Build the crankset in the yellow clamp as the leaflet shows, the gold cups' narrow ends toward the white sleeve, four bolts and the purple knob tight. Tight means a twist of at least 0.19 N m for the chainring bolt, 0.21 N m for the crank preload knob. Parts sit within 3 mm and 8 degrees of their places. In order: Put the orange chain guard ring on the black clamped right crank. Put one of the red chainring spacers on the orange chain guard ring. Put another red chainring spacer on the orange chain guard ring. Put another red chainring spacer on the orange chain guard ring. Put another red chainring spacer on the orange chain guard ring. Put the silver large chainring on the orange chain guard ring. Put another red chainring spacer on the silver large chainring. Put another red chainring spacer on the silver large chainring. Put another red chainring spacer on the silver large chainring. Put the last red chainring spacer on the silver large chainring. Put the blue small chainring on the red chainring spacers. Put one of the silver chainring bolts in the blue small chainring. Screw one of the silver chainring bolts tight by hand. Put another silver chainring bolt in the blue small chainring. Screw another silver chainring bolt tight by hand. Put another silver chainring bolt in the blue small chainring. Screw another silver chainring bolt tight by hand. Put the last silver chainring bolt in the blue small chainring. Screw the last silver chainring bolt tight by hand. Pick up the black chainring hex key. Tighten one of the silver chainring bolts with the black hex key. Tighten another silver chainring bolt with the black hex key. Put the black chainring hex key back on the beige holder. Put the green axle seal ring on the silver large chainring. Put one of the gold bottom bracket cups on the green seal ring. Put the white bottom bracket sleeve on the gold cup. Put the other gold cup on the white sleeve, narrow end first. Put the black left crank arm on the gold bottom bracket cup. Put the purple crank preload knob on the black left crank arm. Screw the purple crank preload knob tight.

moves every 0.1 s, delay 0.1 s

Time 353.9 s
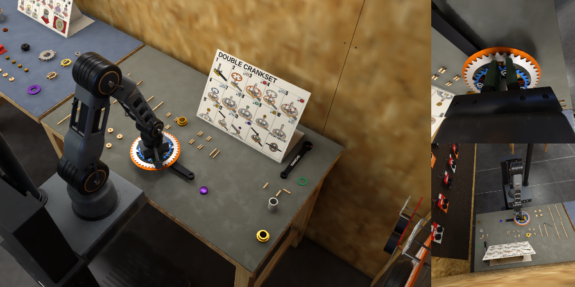C551 R448810476501600500420500440013e427681450

R504500504500460500500
R501500503500475500500
hold
hold
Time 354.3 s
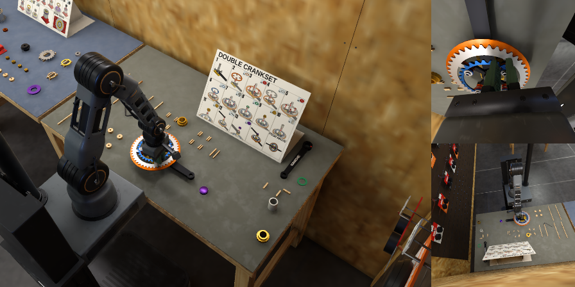C551 R450810477500600500454500411013e427682451

hold
R500500500500500500486
R500500500500502500500
R500500498500513500500
R498500497500525500500
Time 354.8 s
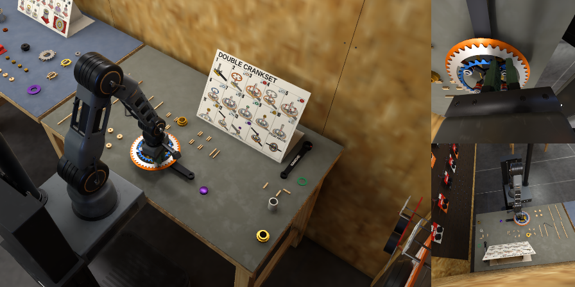C551 R450810477500600500453500412013e427682451

R497499497500536500500
R496500497500543500500
R495500497500547500500
R495500498501548500500
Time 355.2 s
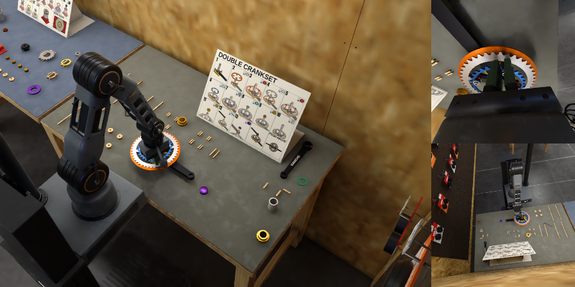C551 R448810475500600500414500449008e427681450

R494500499501548500500
R494500500500548500500
R495500501500545500500
R496500502501540500500
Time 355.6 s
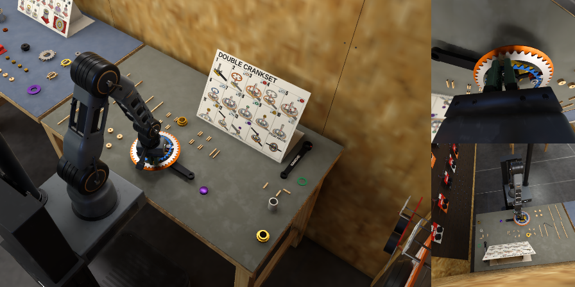C551 R445810475501600499403501523008e425681450

R498500502501525500500
R500500501500510500500
hold
hold
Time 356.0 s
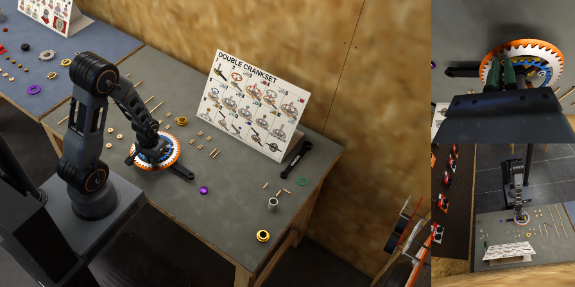C551 R444810475500600500411500545008e425681450

R501500501500499500510
R502500500500497500506
R503500500500487500500
R504500499500474500500
R505500499500463500500
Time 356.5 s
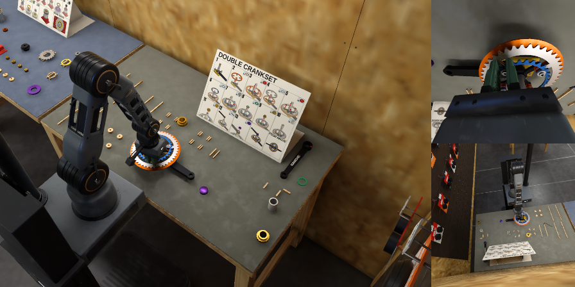C551 R445810475500600500408500538014e425681450

R506500499500456500500
R506500500500454500500
R505500501500455500500
R505500502500458500500
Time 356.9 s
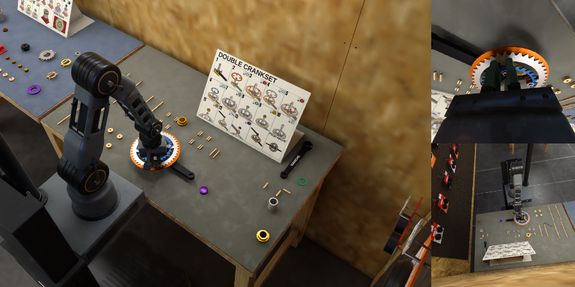C551 R447810475500600500404500472014e426681450

R504500502499464500500
R503500502500478500500
R501500501500491500500
hold
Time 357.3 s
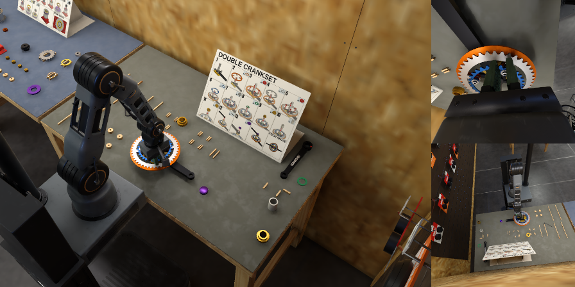C551 R449810476500600500424500435014e427682450

hold
R500499500500501500486
R500499500500503500500
R498500499500513500500
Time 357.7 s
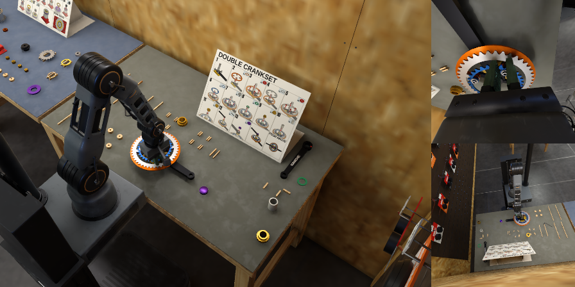C551 R449810476500600500425500434014e427682450

R497501498500526500500
R496500498500537500500
R495500499501543500500
R495500500501545500500
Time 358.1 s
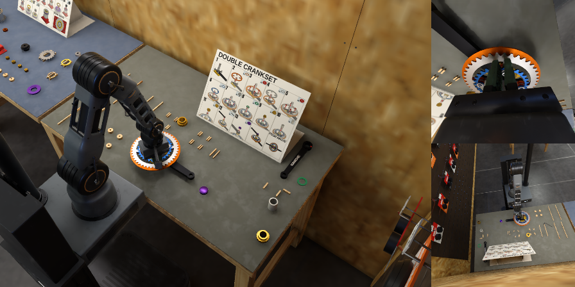C551 R447810475500600500405500470008e426681450

R495500501500545500500
R495500501500543500500
R496500502500537500500
R498500502500523500500
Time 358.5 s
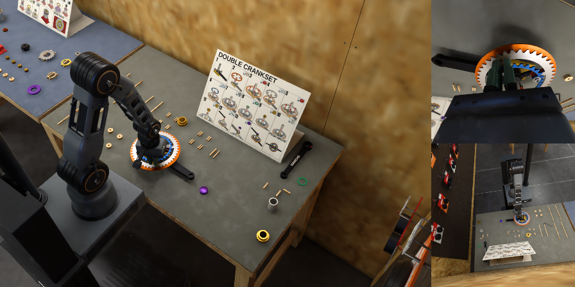C551 R445810475500600500403500526007e425681450

R500500501
hold
hold
R501500500501500500514
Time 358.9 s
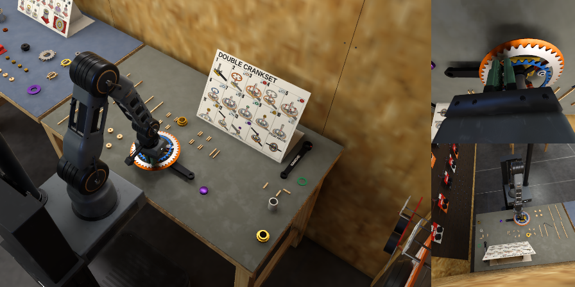C551 R444810475500600499411500545007e425681450

hold
hold
hold
R501500500
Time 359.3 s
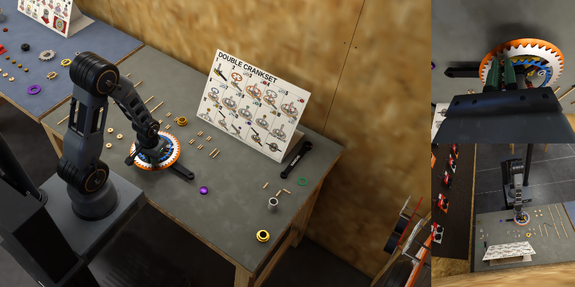C551 R444810475500600500411500545014e425681450

hold
hold
hold
R500490500499500500496
R499478500
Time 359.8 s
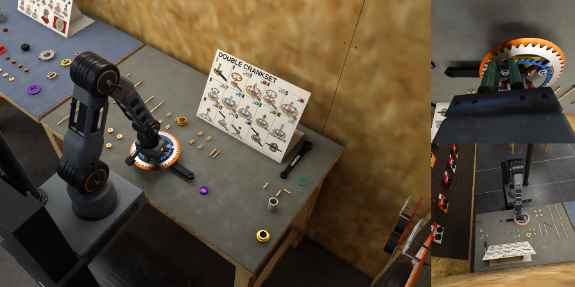C551 R445810475500600500411500545021e425681450

R499462500500499499500
R499451501500497500500
R497447506500491500500
R493451512500483500500
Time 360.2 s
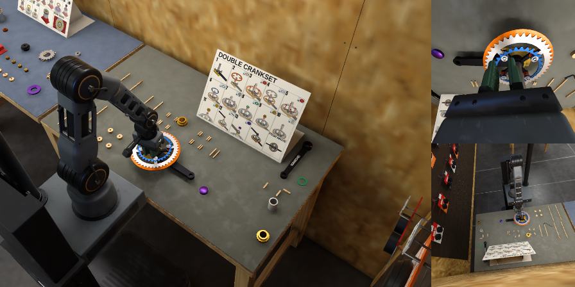C551 R444793476500600500409500542017e411674433

R490464520499474500500
R488479526499466501500
R486494531499460501500
R484504532500458501500
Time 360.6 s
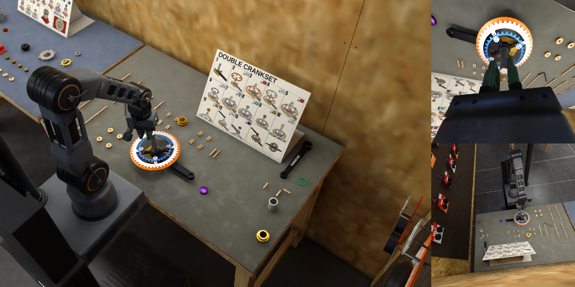C551 R440779485500600500400500502017e408674430

R484512532500457500500
R484516532500457500500
R484517533500457501500
R484517533500457501500
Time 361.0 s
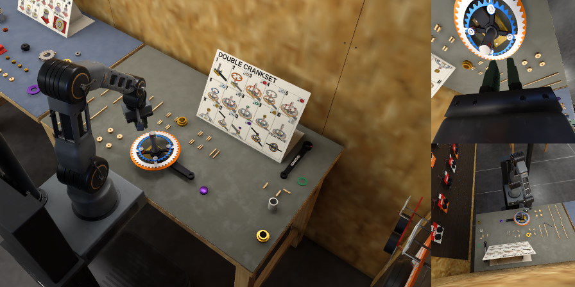C551 R433784498501600499417500444017e411676442

R485517533500456500500
R485517533501456500500
R484517533500457501500
R484517532500457501500
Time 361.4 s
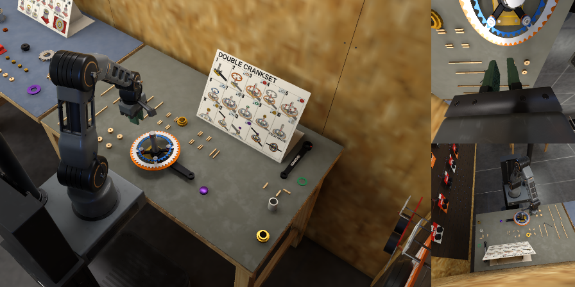C551 R427791510501600499460500408017e412679453

R484517532500457500500
R484517532501457500500
R484517532501458501500
R485517533500458501500
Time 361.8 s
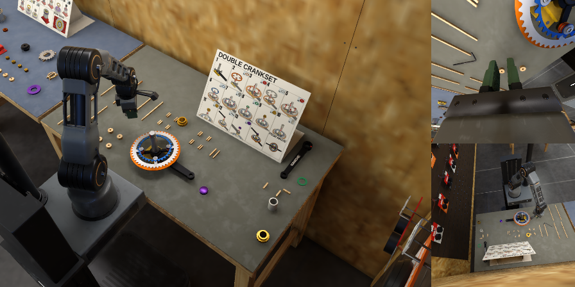C551 R420799525501600499529499404017e411688469

R485516533500457500500
R484516532500457500500
R484516531500457500500
R484517532501457500500
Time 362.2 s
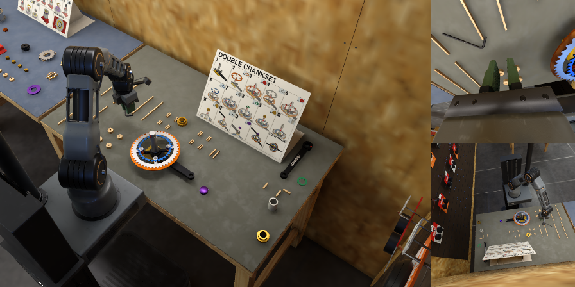C551 R414805537500600499574499433017e409695477

R485517532501457500500
R485516531500458500500
R487517528500463500500
R489518522500471501500
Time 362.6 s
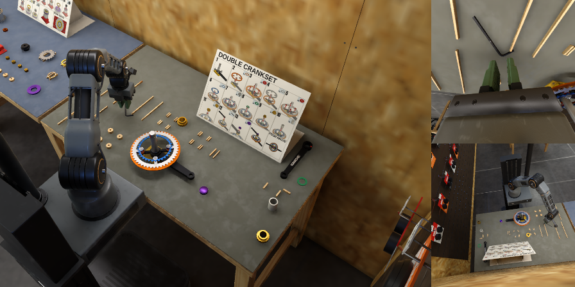C551 R407812550501600499599499489017e405705487

R494518513500482501500
R498516506501492500500
R499510502
hold
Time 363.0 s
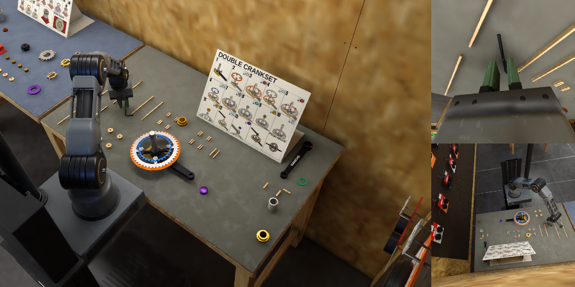C551 R404820557500600500598500519017e404714493

R500500499500500500500
hold
hold
hold
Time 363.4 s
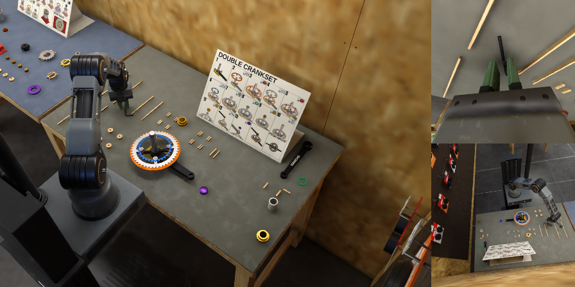C551 R404821557500600500598500519017e404714492

R501501500500501500495
R501503500
R501505499500502500500
R501505499500502501500
R501505499
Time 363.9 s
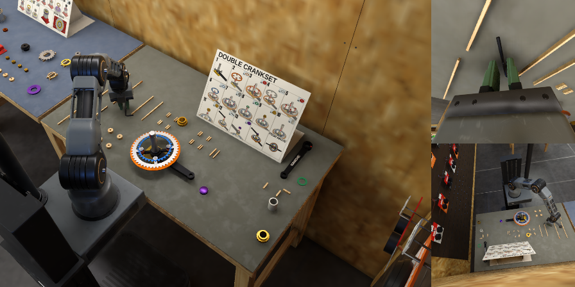C551 R404822556500600500599500517013e404715493

R500505500500501500500
R500505500
R500504500
R500504500
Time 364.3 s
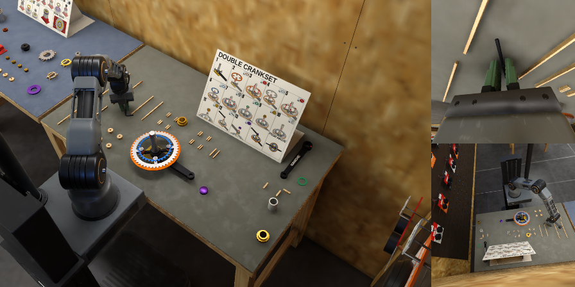C551 R404824556500600500599500516012e404716494

R500505500
R500505500
R500504500
R500500500
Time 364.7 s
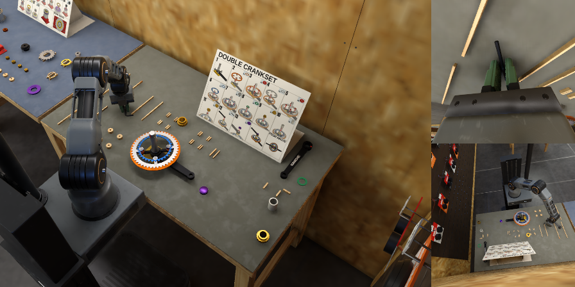C551 R404826556500600500599500516012e404717494

hold
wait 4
R500500500500500500487
hold
hold
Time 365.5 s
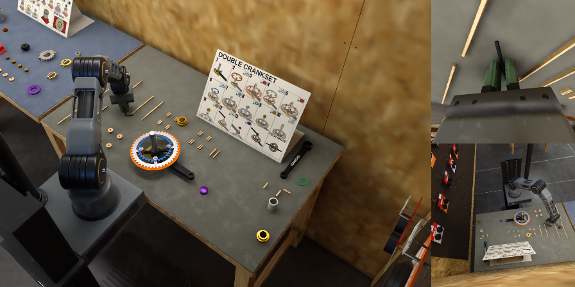C551 R404826556500600500599500516012e404717494

hold
hold
hold
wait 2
R500490499
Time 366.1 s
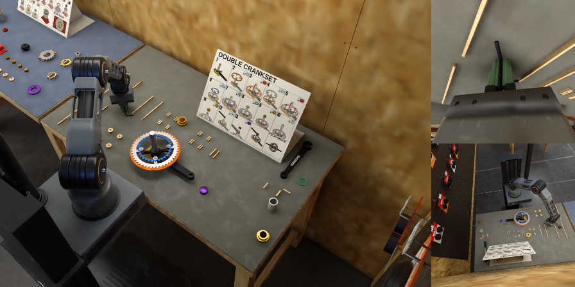C551 R404826556500600500599500516004e404717494

R501478499
R502463497
R505453494500501500500
R512450485500504500500
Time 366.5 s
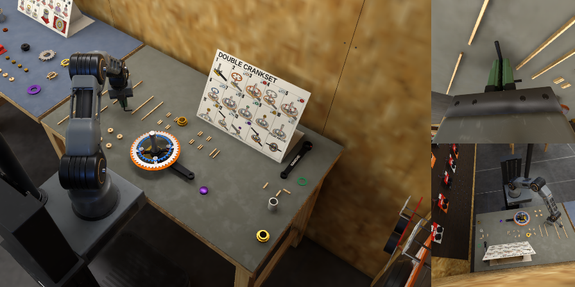C551 R405812555500600500599500516004e405708489

R520454474500507500500
R528463464500510500500
R533472458499512500500
R536480454499512500500
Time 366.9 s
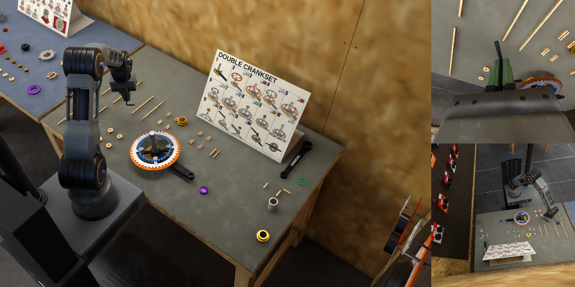C551 R416796542500600501600500502004e409693475

R537485453499513500500
R537488451499513500500
R538489451499513500500
R538489452499513500500
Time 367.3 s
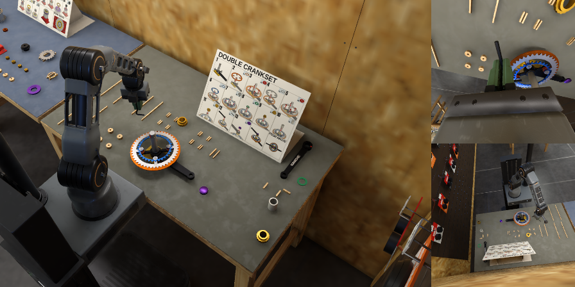C551 R431790522499600500599501484004e414683460

R538489452499514499500
R538489451499514499500
R538489451500513500500
R538489452500513500500
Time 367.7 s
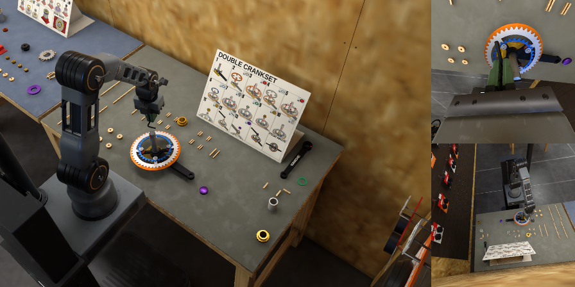C551 R447785502499600501594501465004e417678446

R538490452499513499500
R538496452499513499500
R537503453499513500500
R532515460499511500500
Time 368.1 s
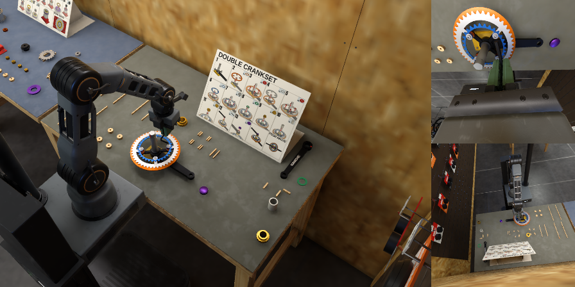C551 R463783482499600501586501448004e418676437

R526527467499509500500
R519542477499506499500
R513552485500504499500
R506554493
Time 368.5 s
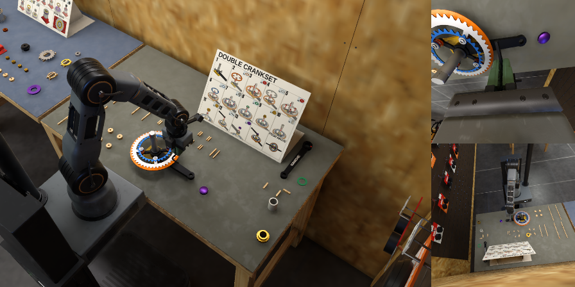C551 R471795472500600500580500441004e426678440

R502547498500501500500
R501535500
R500523500
R500511500
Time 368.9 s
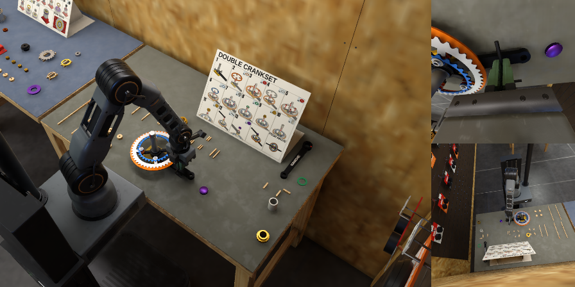C551 R472814471500600500580500439004e441687449

hold
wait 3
R499501499
R499502499
R499504498
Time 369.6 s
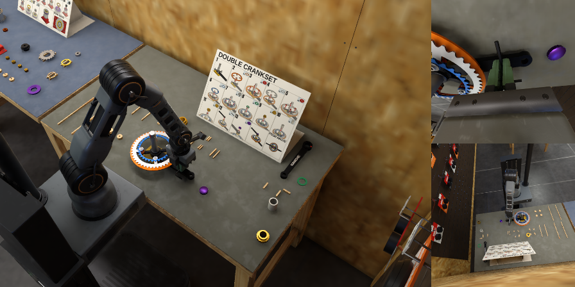C551 R472815471500600500580500439004e442688450

R499505499
R500506500
R500506500
R500505500
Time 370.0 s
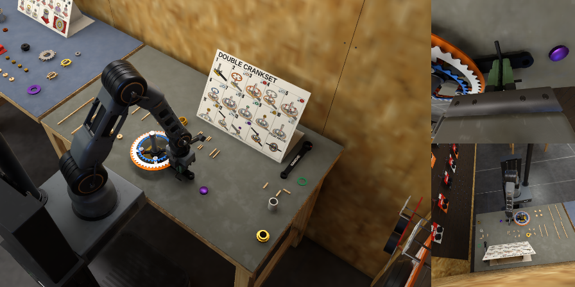C551 R472817471500600500580500439004e443689451

hold
R500500500
hold
hold
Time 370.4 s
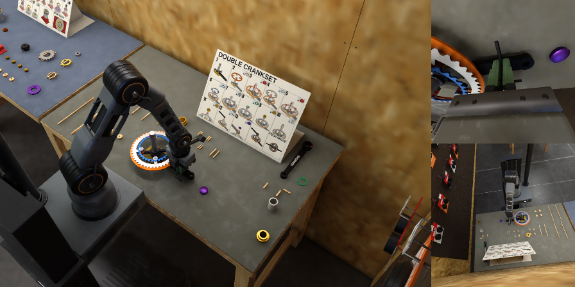C551 R472817471500600500580500439004e443689451

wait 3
R500500500500500500516
R500499500
hold
hold
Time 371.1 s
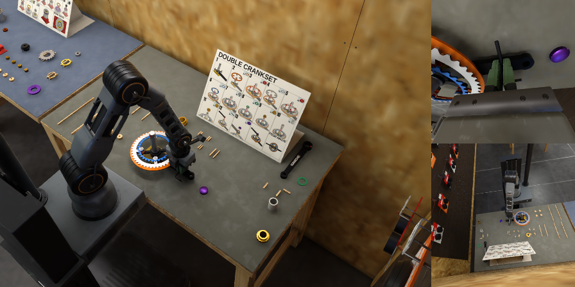C551 R472817471500600500580500439011e443689451

hold
hold
hold
hold
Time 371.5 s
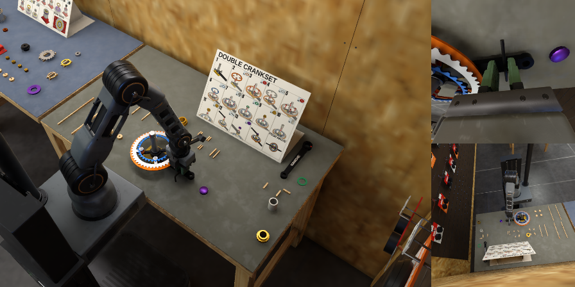C551 R472817471500600500580500439020e443689451

R499500499
R498500498
R496500494
R492500489
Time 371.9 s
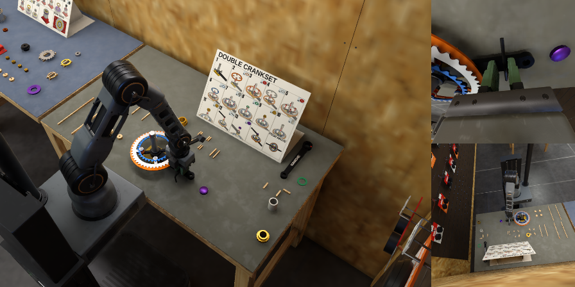C551 R471817470500600500580500440020e443689450

R489500486
R488500485
R491500488
R495500494
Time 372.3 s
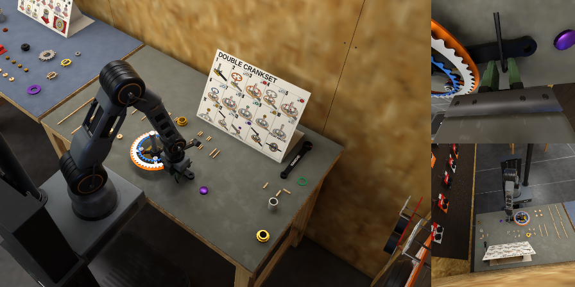C551 R467817464500600500580500439020e442687448

R499502499
R500504500
R500504500
R500502500
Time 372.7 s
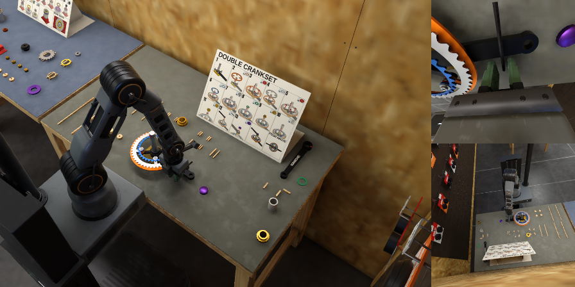C551 R466818463500600500580500439020e442687448

hold
hold
hold
hold
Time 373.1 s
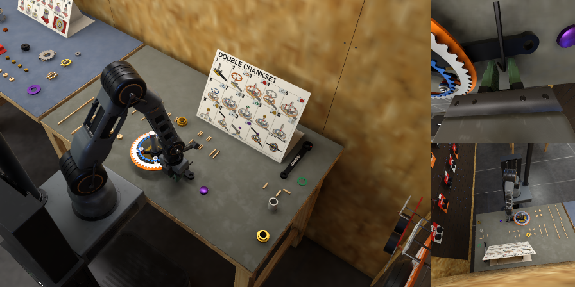C551 R466818464500600500580500439020e442688448

hold
hold
hold
R500500500500500499479
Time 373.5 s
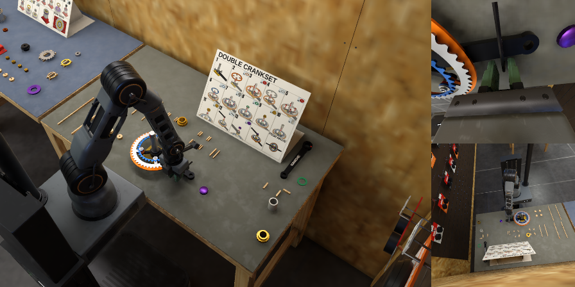C551 R466818464500600500580500439020e442688448

hold
R500500500500500500500
hold
hold
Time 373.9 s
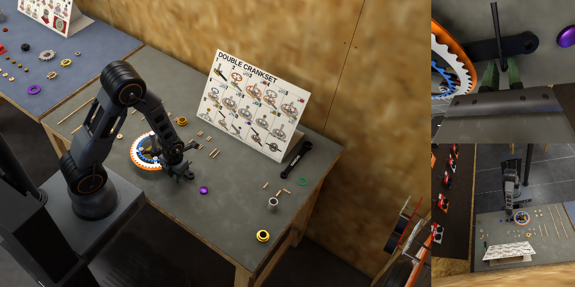C551 R466818464500600500580500439015e442688448

hold
hold
hold
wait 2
R500490500
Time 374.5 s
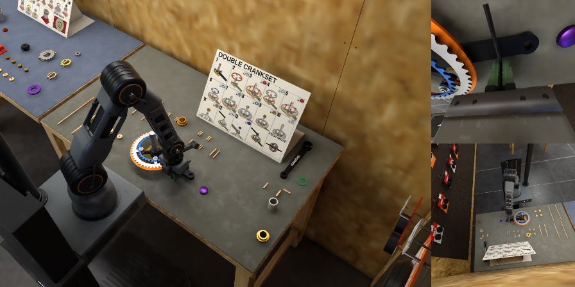C551 R466818464500600500580500439004e442688448

R500477500
R499460500500499500500
R497447501500497500500
R493442504500490500500
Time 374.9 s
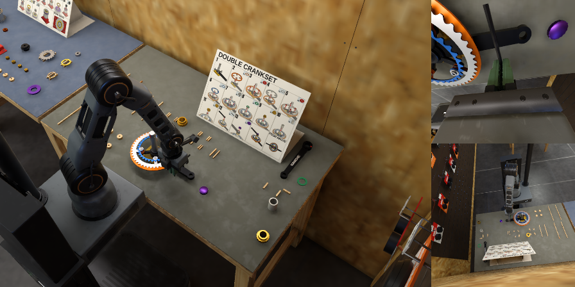C551 R466803464501600500581500441004e429679440

R489444507499481500500
R483454512499470501500
R478466516499462501500
R475481519500457501500
